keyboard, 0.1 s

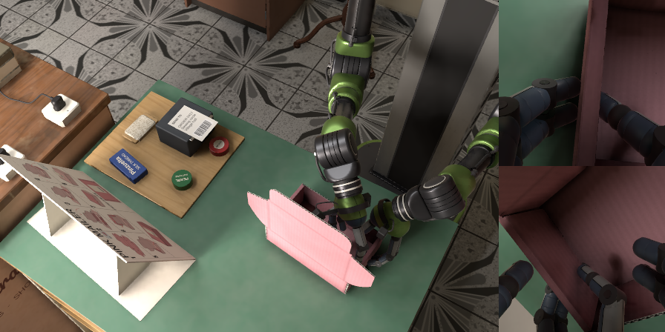R 184 1098 515, 5 96 -26, -35 26 90, 79, tips 0 -48 146, 12 48 147, -12 48 146. L 241 1161 504, -33 85 -42, -79 0 61, 7, tips 0 15 145, 12 -9 146, -12 -9 145. Base. Camera 1989, -3 83 55, 100 4 0

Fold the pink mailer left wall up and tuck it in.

R> a6 r13 w7 q2 j2 x3 thumb 0 3 0 index 0 -2 0 middle 0 -2 0 L> x3 thumb 0 2 1 index 0 -1 1 middle 0 -2 1
